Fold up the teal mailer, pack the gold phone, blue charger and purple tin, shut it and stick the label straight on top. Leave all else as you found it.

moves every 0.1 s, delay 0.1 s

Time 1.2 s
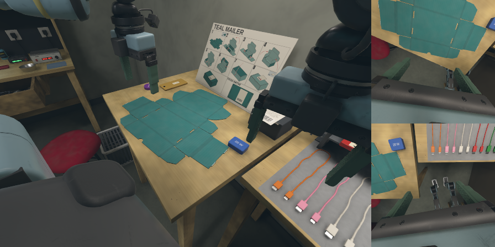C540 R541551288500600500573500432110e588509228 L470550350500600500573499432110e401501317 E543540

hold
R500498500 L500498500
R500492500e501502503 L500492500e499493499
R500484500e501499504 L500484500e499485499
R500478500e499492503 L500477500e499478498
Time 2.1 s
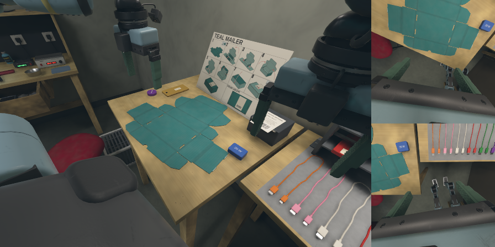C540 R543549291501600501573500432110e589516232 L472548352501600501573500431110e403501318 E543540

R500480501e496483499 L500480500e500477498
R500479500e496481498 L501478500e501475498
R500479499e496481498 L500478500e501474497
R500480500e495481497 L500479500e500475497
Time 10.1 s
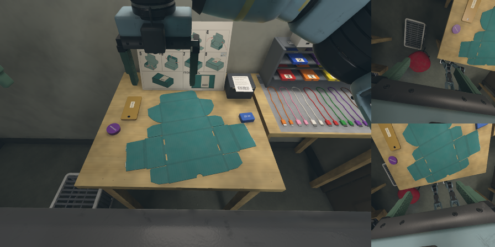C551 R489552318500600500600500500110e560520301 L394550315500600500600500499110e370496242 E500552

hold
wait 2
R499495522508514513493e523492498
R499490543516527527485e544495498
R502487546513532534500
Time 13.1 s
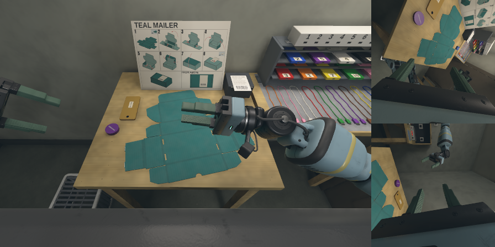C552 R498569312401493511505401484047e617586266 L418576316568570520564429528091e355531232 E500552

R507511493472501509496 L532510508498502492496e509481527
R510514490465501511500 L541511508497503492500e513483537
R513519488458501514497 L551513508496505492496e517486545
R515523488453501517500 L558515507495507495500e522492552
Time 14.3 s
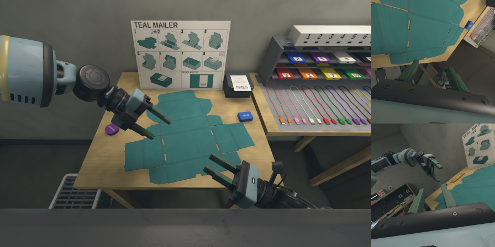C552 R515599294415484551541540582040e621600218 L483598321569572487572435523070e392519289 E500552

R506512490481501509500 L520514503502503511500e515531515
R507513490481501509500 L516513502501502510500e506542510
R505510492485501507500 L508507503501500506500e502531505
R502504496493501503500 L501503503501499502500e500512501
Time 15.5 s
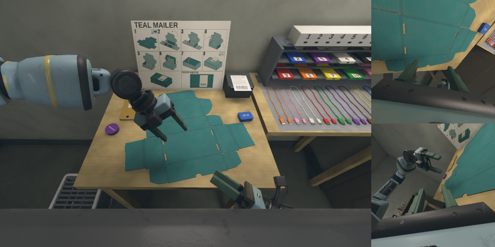C552 R519606288419490558533574558040e622598208 L492606322553584488584449519070e398537295 E500552

L483498505502499503500
L477496507502498504500
L471494508503498506500e488484491
L466494509504497507500e487481489
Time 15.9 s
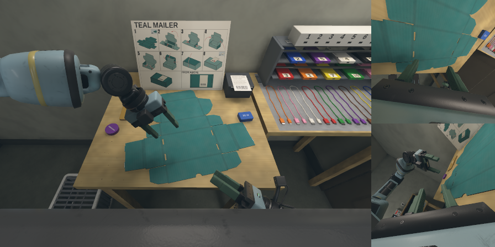C552 R519606288419490558533574558040e622598208 L484605325549587492586453520070e394534293 E500552

L462492510504496507500e484481486
L457490509504496507500e481481482
L453488507504495507500e478481478
L450486506504494507500e478482476
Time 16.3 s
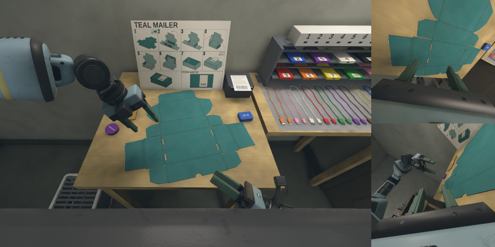C552 R519606288419490558533574558040e622598208 L466601329540592500589461522070e387526287 E500552

L447487503504494508500e478484474
L446484500504494508500e477483470
L447484496503493506500e477486468
Re499498500 L448485493503492505500e477489465
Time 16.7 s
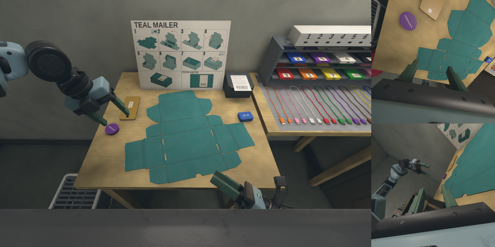C552 R519606288419490558533574558040e622598208 L443594330530595509591469528070e377518275 E500552

L451487490503492504500e478493463
L454490486501493504500e478501463
L459489483501493502500e480503462
L465492481502493500500e481507461
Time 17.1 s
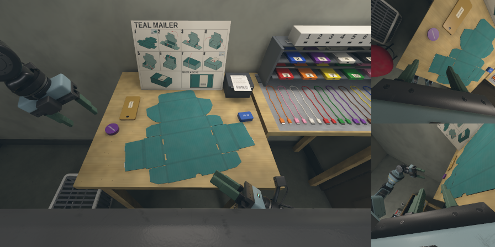C552 R519606288419490558533574558040e622598207 L422589325524596516588472538070e367516259 E500552

L471496480502494499500e483512463
L478499480501496498500e485516466
L485501480500497497500e487522470
L493503481500498496500e489526474
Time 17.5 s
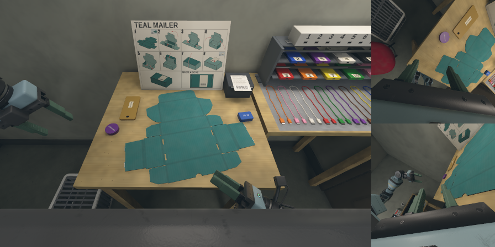C552 R519606288419490558533574558040e622598208 L411587316525595520584469544070e359521242 E500552

L499505483501499495500e492528477
L505506485501500494500e495531482
L511506487501502494500e496532487
L515505489501503494500e498531490
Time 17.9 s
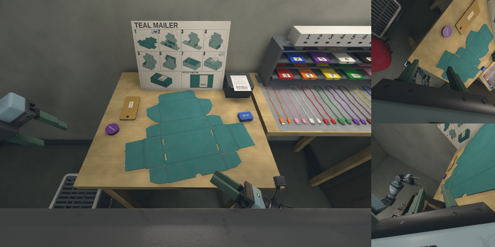C552 R519606288419491558533574558040e622598208 L412590309533592521581461544070e354534232 E500552

Re500500500 L519504491502504494500e500531495
L522503492502505494500e501531498
L526501494503506494500e503531503
L526502494502506495500e504529506
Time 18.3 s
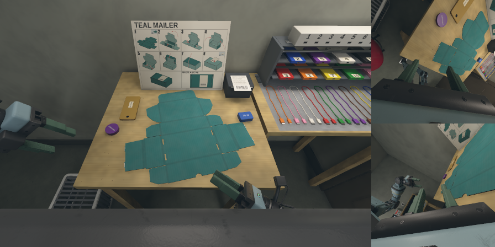C552 R519606288419490558533574558040e622598208 L420591305542588522580452537070e354548229 E500552

L524499496502506496500e505526508
L523498496503507496500e506522508
L522498497503507496500
L520498497502506497500
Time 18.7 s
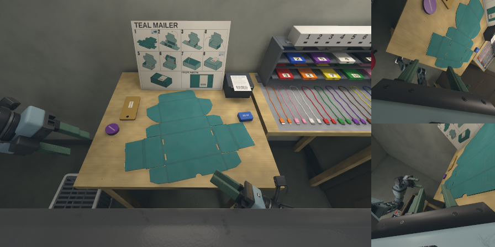C552 R519606288419490558533574558040e622598208 L431590303550584521580446527070e356559232 E500552

L518498498502505498500
L515497498502504498500
L512498498501503498500
L508499498501502499500
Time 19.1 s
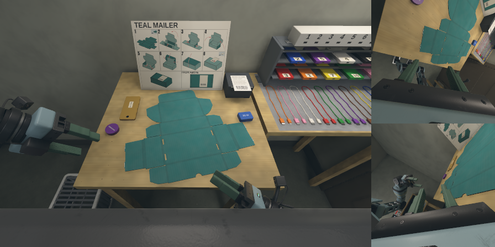C552 R519606288419490558533574558040e622598208 L438589302554582519580443519070e358565236 E500552

L504499499
L502499500500501499500
hold
L500500500500500500500
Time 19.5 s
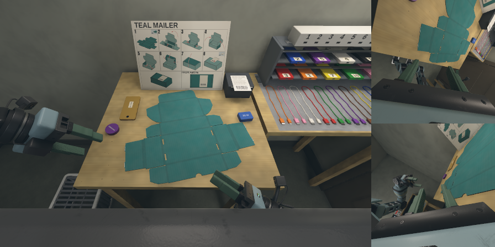C552 R519606288419490558533574558040e622598208 L440589302555581519579442517070e359567238 E500552

hold
R500500500499500500497 L501501501
R504507493493501504500 L510513515496497498500
R508515484485502509500 L522529533490494495500
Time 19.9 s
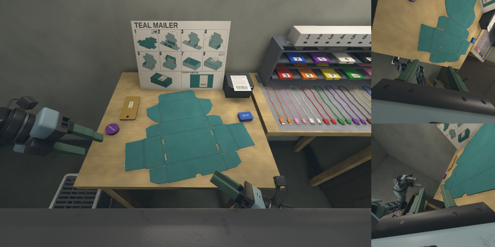C552 R520606288419491558532576557037e622598208 L441590303555581519579442518070e359567238 E500552

R510520480481502512500 L536536538488495496500
R511520479480502513496 L545534533488497500500
R509519481482503512500 L551531527490500504500
R507518484484502510500 L555528523492502507500
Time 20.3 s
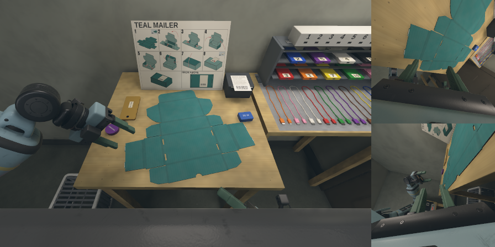C552 R524614279423494563519593532033e623595198 L457604318557582507576444533070e375585256 E500552

R503517489486502508500 L557524519494504511500
R500517493488501507497 L557521516496505514500
R497519497487501508500 L557519514500505519500
R494521501486502508500 L557516514504506524500
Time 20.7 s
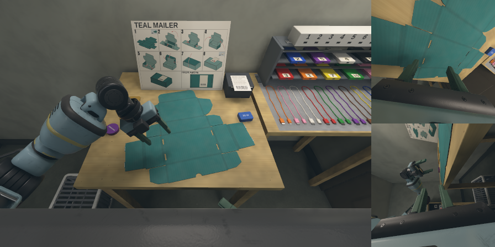C552 R525622275425498566507599512030e622594194 L482615325541591497587462532070e400590278 E500552

R491524504490501506500 L552509518510505529500
R489526506 L545503521515504532500
R492518504 L528499516513503522500
R496507501500500500497 L510499507506501509500
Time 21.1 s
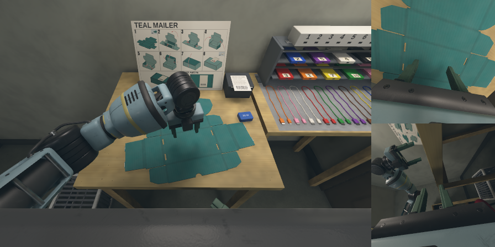C552 R520632276426500567499600500030e617600196 L504618333500599511598498522070e431581295 E500552

hold
hold
L500500500
hold
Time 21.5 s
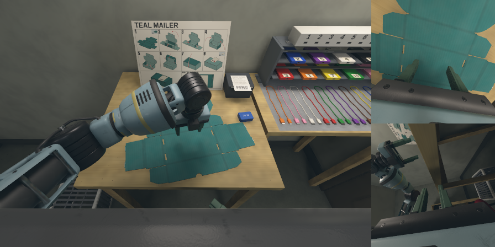C552 R520633277426500567500600500027e616601197 L505618334496599514598501522070e437579296 E500552

hold
hold
L502523498500501499500
L504543497
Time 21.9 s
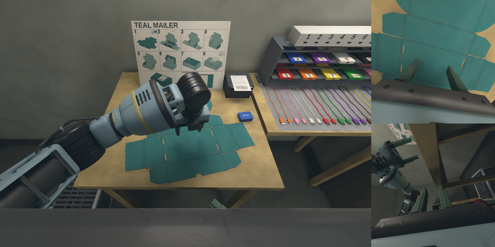C552 R520633277426500567500600500027e616601197 L505619334497599514598500522070e437579296 E500552

L502540498
L501522498
L500510490
L499507479e492507496
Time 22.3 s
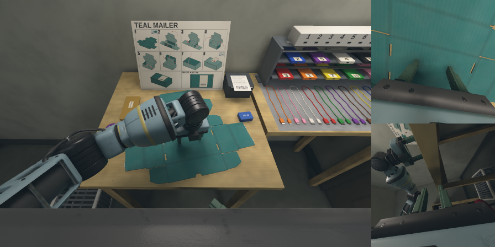C552 R520633277426500567500600500027e616601197 L506632333498599515598499521070e437585293 E500552

L499507465
L499507456
L499507452
L499507453e492515489
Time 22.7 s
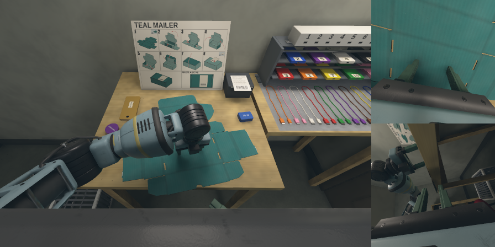C552 R520633277426500567500600500027e616601197 L505632319498599515598499521070e433589290 E500552

L499507461e493507495
L499507471e494500499
L499507482e496499500
hold
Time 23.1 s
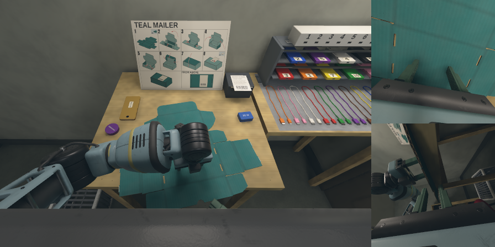C552 R520633277426500567500600500027e616601197 L505632305498599515598499521070e431591288 E500552

hold
hold
hold
R503499511500491500500e515496528 L495490500497503494494
R506499521501482499500e528489557 L490473503496505488500
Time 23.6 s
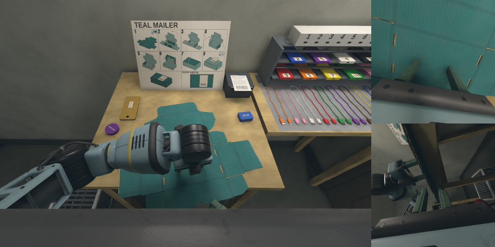C552 R520633276426500567500600500027e616601197 L505632304498599515598499521070e431591289 E500552

R508499521501483499473e525486556 L485464511495507482490
R505500511500491499500e512491529 L479468515493510476500
L471474518492512472495
L466479521493512470500
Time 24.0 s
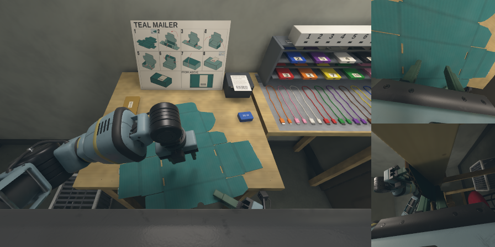C552 R523633283414500551500600501007e625596215 L499619308524597505596475511058e413588286 E500552

R497501500500501501500 L464483525493512470494
R494498501499503503500 L463484527492513469500
R490496501499506506500 L463484527492513468495
R486493502499508509500 L463484525492513468500
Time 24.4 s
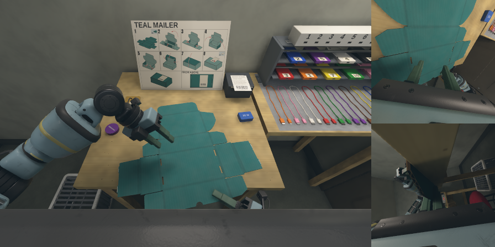C552 R521632283415498552498600500003e624598214 L484610319564576486577436500047e393588275 E500552

R486491502500508510500 L465485523493512470500
R488491502499507509500 L470489521494511474500
R490492502499506508500 L474493519495510478500
R492493502499506507500 L475497517496508481500
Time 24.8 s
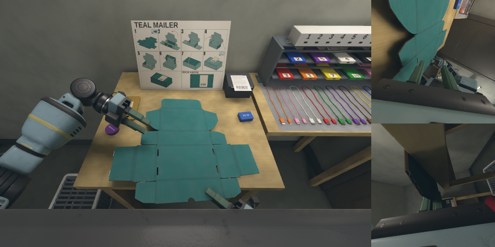C552 R516629284422488562485599500003e615605207 L468604330586539467541409498042e395589275 E500552

R493494501499505506500 L473506518497505489500
R495495501499504504500 L472514519499502496500
R497496501500502503500 L484515514
L500515508500501501500
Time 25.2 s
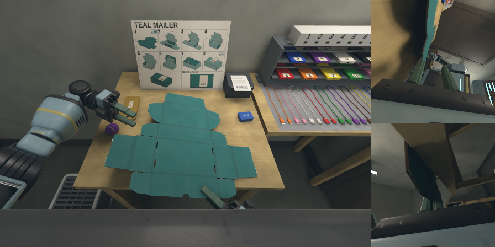C552 R513626285428483568477597500003e608609201 L456606338589521459523403500042e404585284 E500552

R500500499 L522516504
L543516501
L555517500
L556515500500500501460
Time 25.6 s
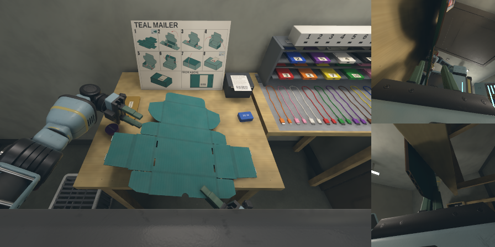C552 R512625285429482568476597501003e607609201 L464613340589521459523403500042e412585288 E500552

L538509500500500501460
L514504500500500500460
hold
hold
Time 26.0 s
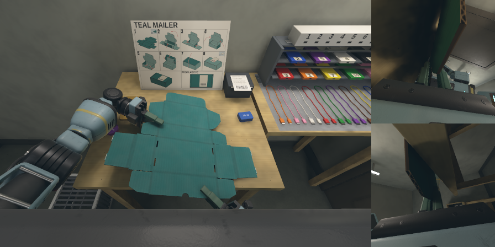C552 R512626285429482568476597501003e607609201 L480617340588522458524403500013e420588289 E500552

hold
hold
hold
R500500500
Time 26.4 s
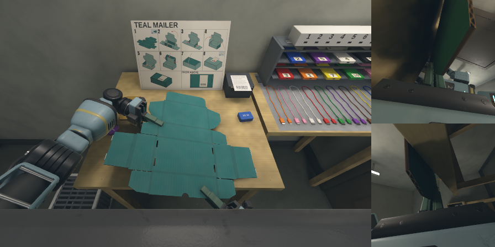C552 R512625285429482568476597501003e607609201 L480617340588521458523403500002e420588289 E500552

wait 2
R501497500491497500500 L501496499509502500500
R502493501481495500500 L502492499519505500500e487499497
R502490503475494500500 L503489498526507500500e484498496
R502490504471493500500 L503488496530508500500
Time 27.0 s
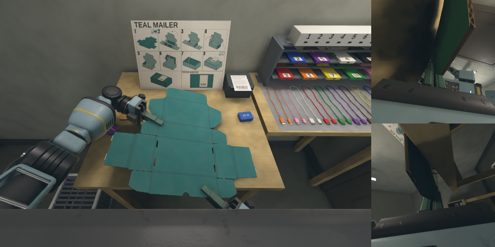C552 R513624285426491567476596486003e610607201 L480615340587527459523404486002e417588288 E500552

R502490505469492501500 L504488493533509500500
R502490506469492501500 L504488492534510501500
R502490508469492500500 L503489490533510501500
R501492509469492499500 L502492489533509500500
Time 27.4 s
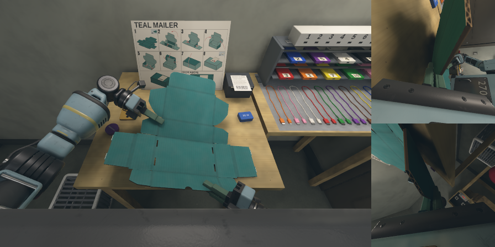C552 R514620287419518556479580444003e617603206 L482610338583545467519422441003e409589284 E500552

R499496510469493496500 L499500487533509497500
R497500511469494494500e495505546 L497507487533509494500
R496503512469495492500e490505551 L495512486532508493500
R495504513468495492500 L495514486531506493500
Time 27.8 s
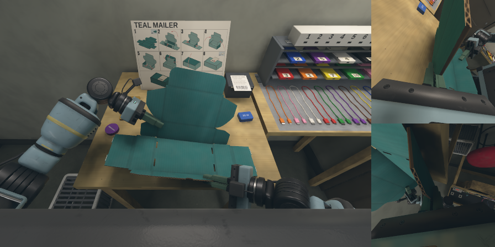C552 R514618290416543532490546412003e619603224 L481609333583554483507460409003e401594275 E500552

R495506513468496492500 L495517488525504493500
R495507513469498491500 L495521492516503493500
R495508514469499492500 L496522496508502493500
R498509513473500493513 L497522498502501494500
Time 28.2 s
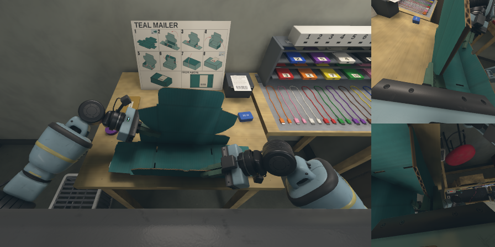C552 R513620295421561501500501400003e612604245 L479615329589546498499496400003e395601262 E500552

R515506504495501496500 L498515499
R534503495519501499500
R547502490531501500500 L500508498500501502500
R551502490535500500500
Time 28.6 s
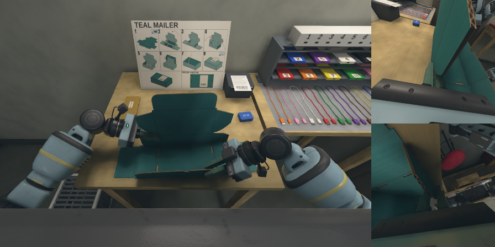C552 R519623296426567495499492400016e615602247 L478619329592539499500499400003e397604259 E500552

R548502491533500500500
R543503491530500499500
R535504490524500499484
R522506488
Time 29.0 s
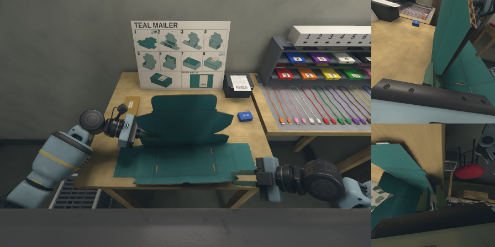C551 R540624291426562527499540408016e634584222 L478619328592539499499499400003e396604259 E500552

R505509488501500500500
R482509495498500500500
R469505505498500500500
R479493518497502500500
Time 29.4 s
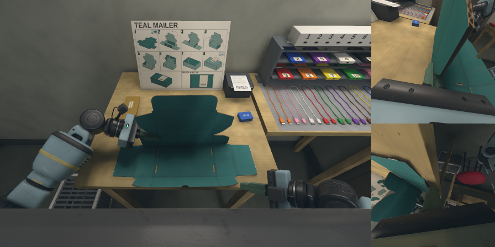C551 R542627287426559532500548412000e637580216 L478619328592539499499499400003e397604259 E500552

R490485525495504499500
R487482525492505498500
R476484518490507497500
R467490505489508497500
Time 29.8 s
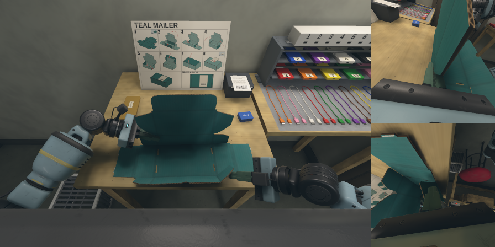C551 R534623296429563531496541409000e628593225 L478619329592539499499499400003e396604259 E500552

R463498492488508497500
R466512480488509496500
R472519477490508497500
R485514486494504499500
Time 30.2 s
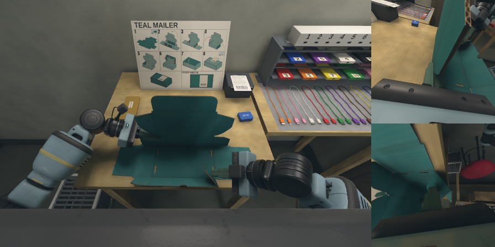C552 R520622293436572528486525404000e613607233 L478619328592539498498499400003e397604259 E500552

R501501499502497499500e505496504
R520487511515482496500 Le497498499
R534480520526470493500
R537484526528467493500
